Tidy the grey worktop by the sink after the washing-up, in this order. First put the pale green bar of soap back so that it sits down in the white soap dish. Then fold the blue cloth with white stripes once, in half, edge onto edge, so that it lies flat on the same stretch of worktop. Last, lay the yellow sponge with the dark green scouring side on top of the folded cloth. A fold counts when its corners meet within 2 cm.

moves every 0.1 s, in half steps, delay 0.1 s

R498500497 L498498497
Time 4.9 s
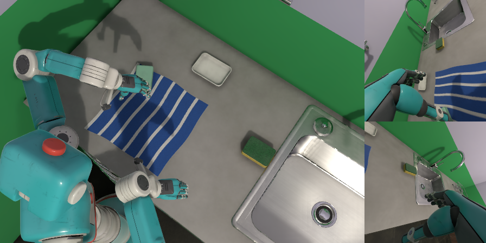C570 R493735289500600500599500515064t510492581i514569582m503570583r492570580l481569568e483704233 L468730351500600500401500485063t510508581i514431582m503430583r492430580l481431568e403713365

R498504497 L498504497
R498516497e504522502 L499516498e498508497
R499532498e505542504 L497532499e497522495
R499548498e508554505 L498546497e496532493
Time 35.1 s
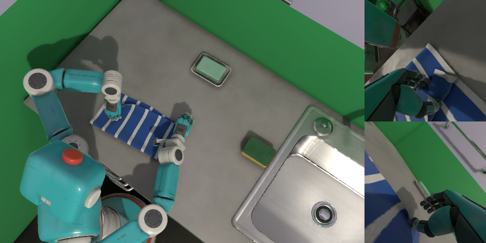C570 R502788354517584552527445579023t510515582i513547583m503548582r492548580l481550572e479761269 L444787366510593536527462589033t510490582i514448583m502447583r492448580l482446572e398740362

L491498531505500497500
L489496532
L489494532503502501500
L489496532503504501500
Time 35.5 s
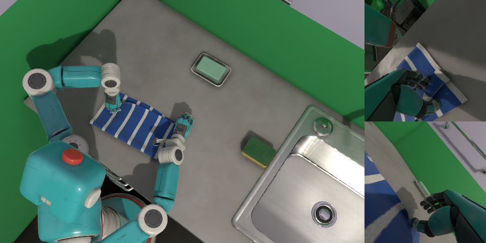C570 R502788354517584552527445579024t510514582i513547583m503548582r492548580l481550572e479761269 L443787373512592539526460588033t510490582i514448583m502447583r492448580l482446572e397740362

L492496533502508499500
L492496533500508500500
L495498531500510500500
L497500530500510500500
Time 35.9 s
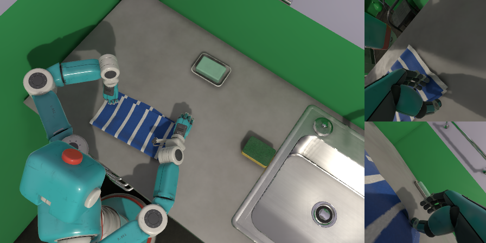C570 R502788354517584552527445579024t510514582i513547583m503548582r492548580l481550572e479761269 L442786380513591539531459586033t510490582i514448583m502447583r492448580l482446572e398740363

L499500526500508500500
L501502521
L501504513502502499500
L500502507
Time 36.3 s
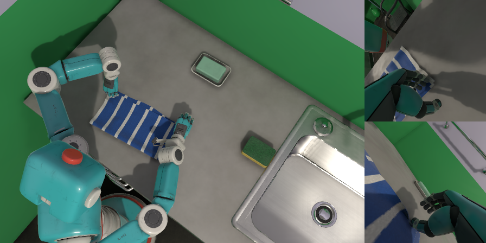C570 R502788354517584552527445579024t510514582i513547583m503548582r492548580l481550572e479761269 L442787386515591537535460584033t510490582i514448583m502447583r492448580l482446572e400740364

L498500501
hold
hold
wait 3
R494498494
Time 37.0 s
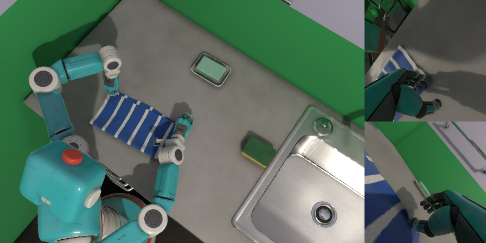C570 R502788354517584552527445579024t510514582i513547583m503548582r492548580l481550572e479761269 L442787388516591538535459584033t510490582i514448583m502447583r492448580l482446572e401741364

hold
hold
hold
R494472490 L500468496
R490450483 L506438494499494503500t500506500i500494500m500495500r500494500l500495500
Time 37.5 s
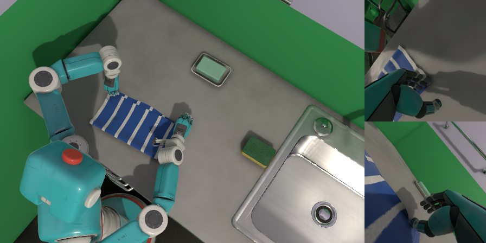C570 R502788353517584552527445579024t510514582i513547583m503548582r492548580l481550572e479761269 L442787388516591538535459584033t510490582i514448583m502447583r492448580l482446572e401741364

R488446472 L527436482497478506500t500518499i500483499m500483500r500482500l500485495
R490458464 L550452470494460510500t500524496i500476495m500476496r500477496l499481491
R494474462 L566472466494450513500t500519495i500482494l500486491
R495486464 L572488464494446513500r500491496
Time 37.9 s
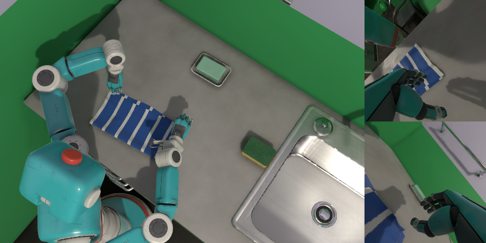C570 R500778349517584552527445579024t510514582i513547583m503548582r492548580l481550572e484757263 L447776385506592538524462589063t510506581i514432582m502431582r491431580l482433569e406741366

R493492465 L571496463491444512500
R493494465 L569498464491442512500l499497497
R493494465 L569498464490442511500l499498498
R494494466 L569498464488444512500
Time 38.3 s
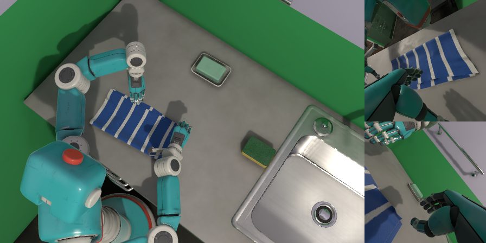C570 R500776342517584552527445579024t510514582i513547583m503548582r492548580l481550572e486758255 L462775378483594530490468594063t510516577i514423577m502422579r491422576l482427564e420745369

R494494466 L569498464487444510500
R496494465 L569498464486444508500
R496494465 L567498465485444506500
R494494466 L566498466484444505500
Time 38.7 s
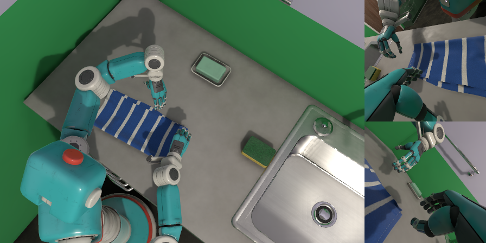C570 R499775336517584552527445579024t510514582i513547583m503548582r492548580l481550572e488758249 L475774371469594514459474587063t510516577i514423577m502422579r491422576l482427564e434749368

R494494466 L566498466485444502500e544500488
R494494466 L566498466485444502500
R496494465 L565498464484444500500
R496494465 L565498464485442498500
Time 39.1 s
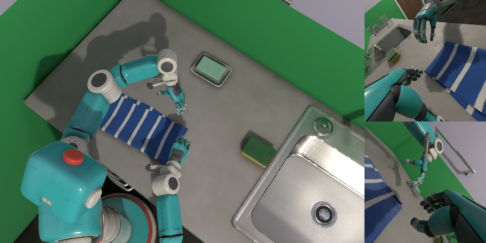C570 R499774328517584552527445579024t510514582i513547583m503548582r492548580l481550572e489758242 L492774363465593486425481563063t510516577i514423577m502422579r491422576l482427564e442749366

R496494465 L565498464485442498500
R494494466 L563498465484444496500
R494494466 L563498465485444495500
R496494465 L563498465486444492500
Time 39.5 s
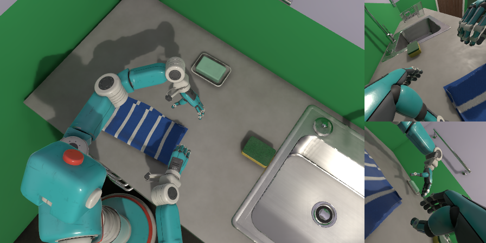C570 R499773322517584552527445579024t510514582i513547583m503548582r492548580l481550572e489757235 L507774355477590463405488529063t510516577i514423577m502422579r491422576l482427564e447751364

R496494465 L564498462487444489500
R496494465 L564498462487444489500
R496494465 L562498463487444489500
R494494466 L561498462488444488500
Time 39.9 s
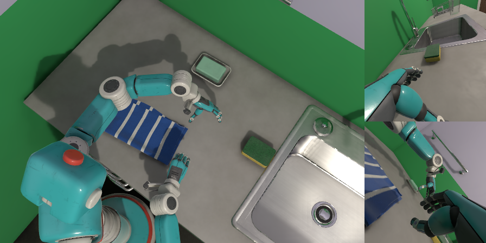C570 R498772315517584552527445579024t510514582i513547583m503548582r492548580l481550572e488756229 L521774348501587450401495490063t510516577i514423577m502422579r491422576l482427564e450753362

R494494466 L563500461490444487500
R494494466 L563498461492442486500
R496496465 L563498461493442483500
R496496465 L563498461494442482500e555500451
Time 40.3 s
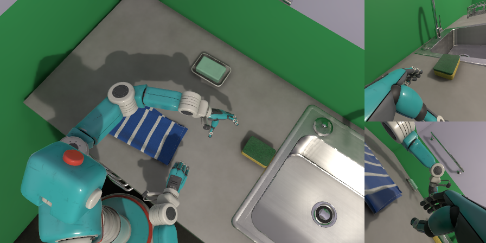C570 R498771308517584552527445579024t510514582i513547583m503548582r492548580l481550572e486755222 L536774340529582450413501451063t510516577i514423577m502422579r491422576l482427564e456754358

R494494466 L563498461495442484500e560502437
R495494468 L561496462497444483500
R494494471 L554498466498452485500
R496496477 L542498473497462488500
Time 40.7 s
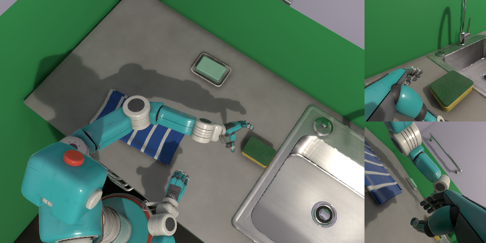C570 R497770302517584552527445579024t510514582i513547583m503548582r492548580l481550572e484753215 L549774334553576463436507424063t510516577i514423577m502422579r491422576l482427564e468755346

R495496487 L520498483498476492500
Lm500500499
hold
hold
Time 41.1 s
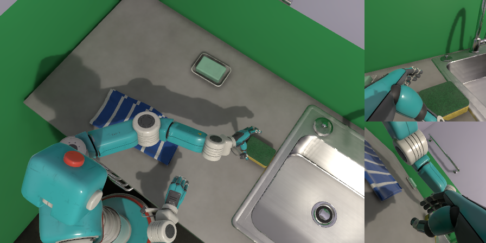C570 R497769298517584552527445579024t510514582i513547583m503548582r492548580l481550572e482752212 L557774329566571476456510411063t510516577i514423577m502422579r491422576l482427564e474755336

hold
hold
R498500501
R499502503 L492498502
hold
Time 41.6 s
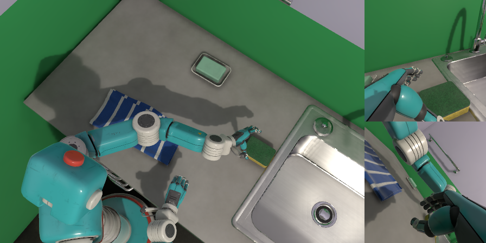C570 R497769298517584552527445579024t510514582i513547583m503548582r492548580l481550572e482752212 L557774329566571476456510411063t510516577i514423577m502422578r491422576l482427564e474755336

R497500502
hold
hold
L500516500500502500500t500499501i500502502m500502502r500502501l500499499
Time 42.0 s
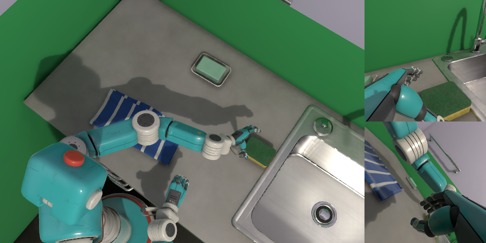C570 R497770299517584552527445579024t510514582i513547583m503548582r492548580l481550572e482752213 L557774330566571476456510411063t510516577i514423577m502422578r491422576l482427564e473755336

L503532501t500496501i500501500m501500500
L505540501500504500500t500490503i500504501m500502500
L507540500t500497501i500502501m500501500
L505536501500504500500t500495502i500504502m500502501
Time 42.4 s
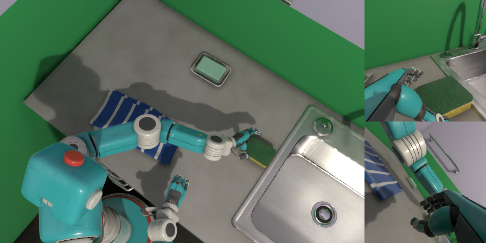C570 R497770299517584552527445579024t510514582i513547583m503548582r492548580l481550572e482752213 L558779330565571474454510412063t510512579i514425578m503423578r491424577l482427565e474757334

L503532501t500503499i500501501m500503502r500504503l499505503
L498520501t500493503i500509504m500510504r500511503l499507505
L496508500t500492502i500509503m500511503r500512503
L495502499t500493502i500506502m500506502r500503501l500502501
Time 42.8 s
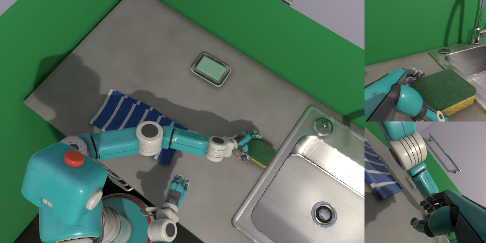C570 R497770298517584552527445579024t510514582i513547583m503548582r492548580l481550572e482752213 L560786330565571473453510412063t510507581i514431582m503430582r491432580l481433569e475759330

L493500500t500495502i500501501m500500501r500504500l500502501
L492502498t500490503i500503502m500501501l500502501
Lt500485503i500507502m500503501
L493502500t500485502i500508502m500504500r500503500l500502501
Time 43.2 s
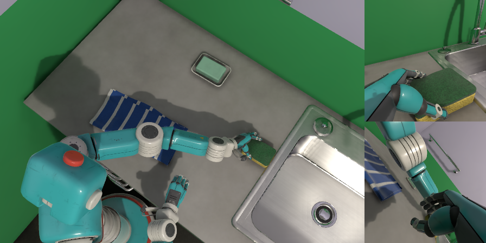C570 R497770298517584552527445579024t510514582i513547583m503548582r492548580l481550572e482752213 L560787330565571473453510412060t510503583i514433583m503433583r492435580l481435570e475759329

L493504500
Lr500503501
L493500500t499491500
L487476498m500502500
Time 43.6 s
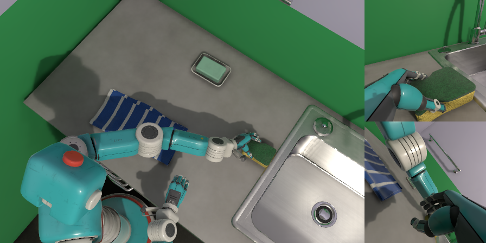C570 R497770298517584552527445579024t510514582i513547583m503548582r492548580l481550572e482752213 L560787330565571473453510412050t511497584i514438584m503436583r492436580l482436570e475760329

L482450497l500501501
L478438499t499492500i500504500m500503500r500503500l500502501
L478442499t499492500i500504500
L485464498t499492500r500503500e499480510
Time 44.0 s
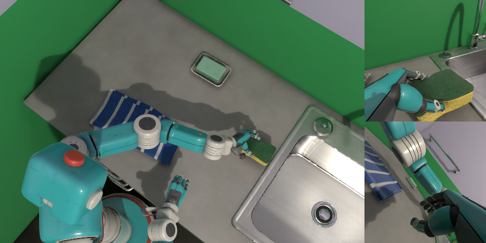C570 R497770299517584552527445579024t510514582i513547583m503548582r492548580l481550572e482752213 L558778330565571473453510412047t511495584i514439584m503437583r491437580l481437571e474758334

L492484498t499491500i500504500r500503500
Lm500503500l501502501
Lt500491499r500503500
hold
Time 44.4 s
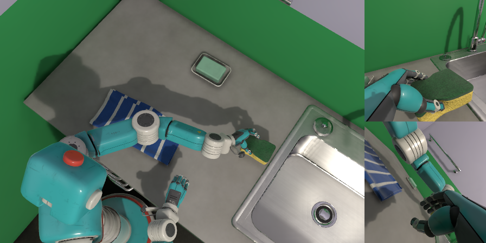C570 R497770298517584552527445579024t510514582i513547583m503548582r492548580l481550572e482752213 L557775330565571473453510412045t511494584i514440584m503438583r491438580l482438571e473755337

L481498504500504500500i500504500r500503500
L456498512500508500500t499491499i500505500m500503500r500504500l500502501
L428498519500512500500t499492499i500504500
L406498526500516500500t499495500i500502500r500505500l500502501
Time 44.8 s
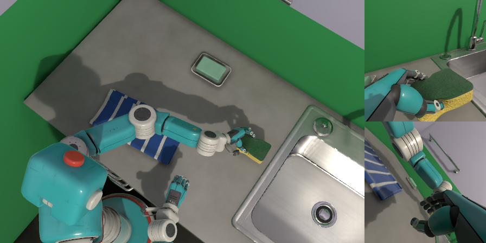C570 R497770298517584552527445579024t510514582i513547583m503548582r492548580l481550572e482752213 L553775331564571472450510414044t511494583i514441584m503438583r491438580l482439571e470756342

L395498530500520500500t499497500l500503500
L392498529500520500500t499499500i500501500
L394496525500520500500t499499500i500500499m500501500e408484564
L394496525500520500500t499498500e402474554
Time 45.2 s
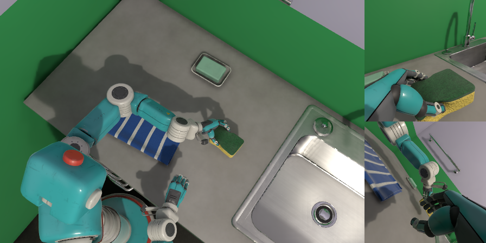C570 R497770299517584552527445579024t510514582i513547583m503548582r492548580l481550572e482752213 L530775337559571463439510422048t511498583i514441584m502439583r491441580l481442572e453758359

L395498527500520500500t499498500i500499500
L395498527500520500500
L395498527500520500500t499497500m500500499
L395498527500520500500
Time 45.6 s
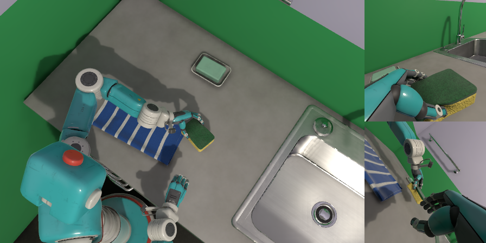C570 R497770299517584552527445579024t510514582i513547583m503548582r492548580l481550572e482752213 L511774342554571455429510430052t511501582i514439583m502439583r491441580l481442571e430751369

L395498527501520502500
L395498527501520502500
L400500527500518500500m500501501
L409498526501516497500
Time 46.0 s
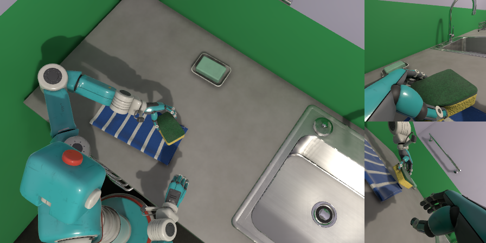C570 R497770299517584552527445579024t510514582i513547583m503548582r492548580l481550572e482752213 L486774349546571447419509442054t510503582i514439583m502438582r491441580l481442571e407739366

L418498523502514499500t499496500
L427500518502514499500
L432508515500514500500
L443524513500512500500
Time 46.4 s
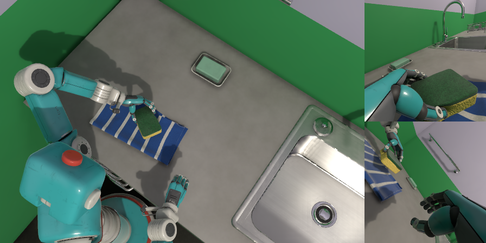C570 R497770299517584552527445579024t510514582i513547583m503548582r492548580l481550572e482752213 L470775354541572443414511451054t510502582i514438583m502439583r491441580l481442571e402718356

L456538508500510500500
L476546503
L491544501
L499528498
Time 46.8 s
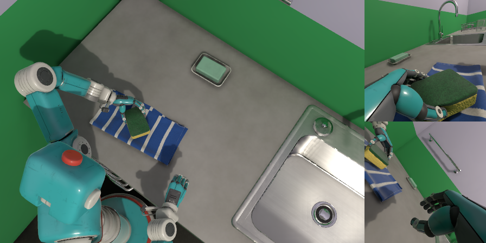C570 R497770299517584552527445579024t510514582i513547583m503548582r492548580l481550572e482752213 L462783356538571441411511456054t511502582i514438583m502439583r491441580l481442571e403719357

hold
hold
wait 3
L501498497
hold
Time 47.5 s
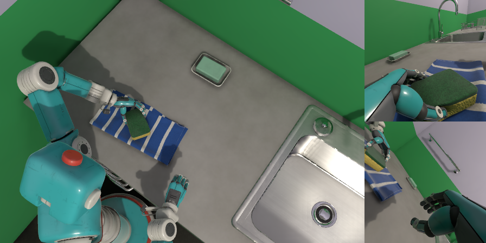C570 R497770299517584552527445579024t510514582i513547583m503548582r492548580l481550572e482752213 L462785356538572441411510456054t511502582i514438583m502439583r491441580l481442571e403722359

hold
hold
Lt499498500i500499499m500499499r500501500l500499500
Lt499504499i500494498m500494498r500494500l500493498
Lt499510497i500488496m500488497r501486498l501490496
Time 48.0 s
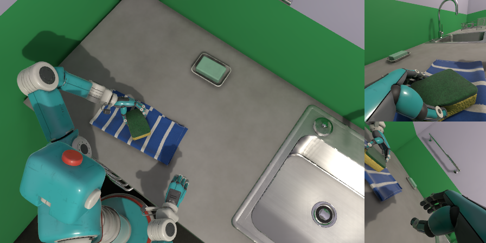C570 R497770299517584552527445579024t510514582i513547583m503548582r492548580l481550572e482752213 L463785355538572441411510456054t511502582i514438583m502438583r491441580l481441571e403722359

Lt499510496i500488496m500488497r501486497l501488494
Lt500508497r500489497
Lt500503499i500497499r500495498l500495497
L497486499l499497498
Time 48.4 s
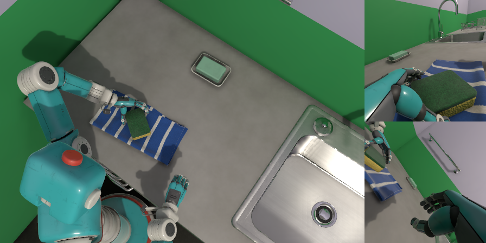C570 R497770299517584552527445579024t510514582i513547583m503548582r492548580l481550572e482752213 L463785355538572441411510456063t510513578i514425579m502425579r492425578l482428566e403722359

L497462499
L498442501
L498434504
L495430512
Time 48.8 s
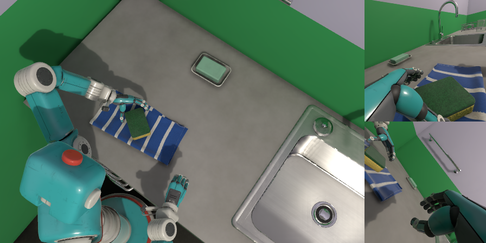C570 R497770299517584552527445579024t510514582i513547583m503548582r492548580l481550572e482752213 L462779356538572441411510455063t510514578i514425579m502424579r492423577l481426564e403716355

L494426525
L492430530e497476472
L494440529e475500485
L494460525e475510496
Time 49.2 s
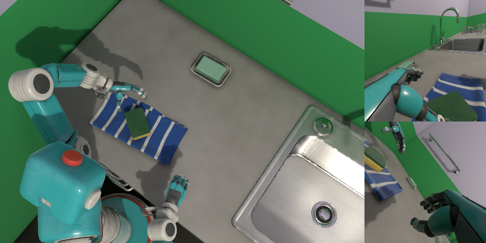C570 R497770299517584552527445579024t510514582i513547583m503548582r492548580l481550572e482752213 L462764361537572441411510456063t510514578i514425579m502424579r492423577l481426564e404707347

L495482512e489508502
Le499504503
hold
L498498497
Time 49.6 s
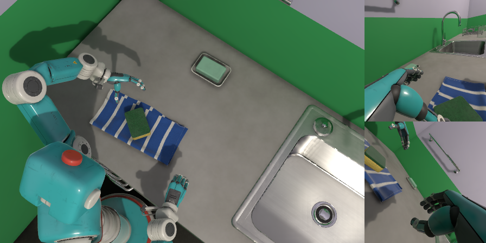C570 R497770299517584552527445579024t510514582i513547583m503548582r492548580l481550572e482752213 L461759364538572441411510456063t510514578i514425579m502424579r492423577l481426564e401708346

hold
hold
hold
hold
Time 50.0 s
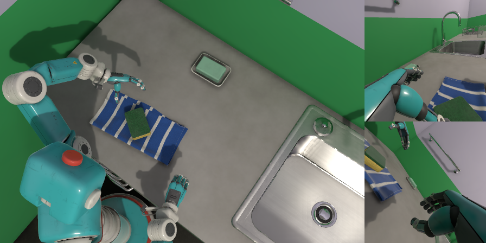C570 R497770299517584552527445579024t510514582i513547583m503548582r492548580l481550572e482752213 L461759364538572441411510456063t510514578i514425579m502424579r492423577l481426564e401708346

hold
hold
hold
hold
